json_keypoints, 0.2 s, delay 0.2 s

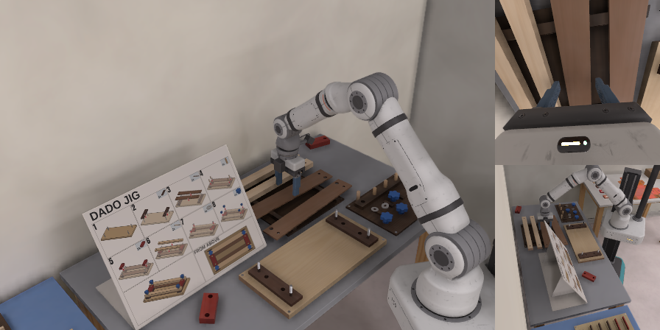R 334 -532 906, 0 0 -100, -49 87 0, 69. Base. Camera 665 849 1922, -12 -83 -55, -98 17 -4
{"arm": {"points": [333.8, -532.3, 1025.9, 356.1, -571.2, 906.1, 312.4, -493.7, 905.8]}, "base": [0.0, 0.0, 0.000]}

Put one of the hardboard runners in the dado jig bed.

{"arm": {"points": [333.2, -531.8, 995.3, 355.9, -570.6, 875.5, 311.5, -493.4, 875.2]}}
